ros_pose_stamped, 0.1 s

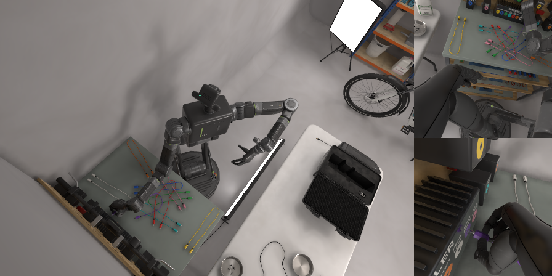R 287 -715 32, 25 -43 -87, -86 -50 0, 1, tips 18 36 106, 18 59 108, 6 45 62, -10 43 56, -22 42 50. L 236 134 258, -63 -41 -66, -71 65 27, 96, tips 15 12 123, 21 -106 124, 4 -106 125, -13 -107 122, -28 -104 102. Base. Camera 738 -481 1720, -40 28 -87, 37 92 13
right_pose: {position: {x: 0.2870, y: -0.7155, z: 0.0319}, orientation: {x: 0.838, y: -0.481, z: 0.224, w: 0.131}}
right_gripper: {position: 0.0006}
right_thumb: {thumb_x: 0.0181, thumb_y: 0.0365, thumb_z: 0.1058}
right_index: {index_x: 0.0182, index_y: 0.0587, index_z: 0.1084}
right_middle: {middle_x: 0.0062, middle_y: 0.0454, middle_z: 0.0622}
right_ring: {ring_x: -0.0102, ring_y: 0.0432, ring_z: 0.0558}
right_little: {little_x: -0.0219, little_y: 0.0417, little_z: 0.0505}
left_pose: {position: {x: 0.2362, y: 0.1341, z: 0.2576}, orientation: {x: 0.414, y: -0.812, z: 0.045, w: 0.409}}
left_gripper: {position: 0.0960}
left_thumb: {thumb_x: 0.0150, thumb_y: 0.0120, thumb_z: 0.1231}
left_index: {index_x: 0.0211, index_y: -0.1057, index_z: 0.1242}
left_middle: {middle_x: 0.0040, middle_y: -0.1062, middle_z: 0.1253}
left_ring: {ring_x: -0.0125, ring_y: -0.1069, ring_z: 0.1215}
left_little: {little_x: -0.0281, little_y: -0.1044, little_z: 0.1022}
base: {forward: 0.0000, left: 0.0000, turn_left: 0.000}

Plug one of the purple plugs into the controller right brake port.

right_pose: {position: {x: 0.2892, y: -0.7190, z: 0.0321}, orientation: {x: 0.838, y: -0.481, z: 0.224, w: 0.130}}
right_gripper: {position: 0.0000}
right_thumb: {thumb_x: 0.0220, thumb_y: 0.0637, thumb_z: 0.0838}
right_index: {index_x: 0.0264, index_y: 0.0297, index_z: 0.0814}
right_middle: {middle_x: 0.0063, middle_y: 0.0452, middle_z: 0.0621}
right_ring: {ring_x: -0.0103, ring_y: 0.0433, ring_z: 0.0558}
right_little: {little_x: -0.0215, little_y: 0.0416, little_z: 0.0504}
left_pose: {position: {x: 0.2359, y: 0.1340, z: 0.2577}, orientation: {x: 0.414, y: -0.812, z: 0.045, w: 0.409}}
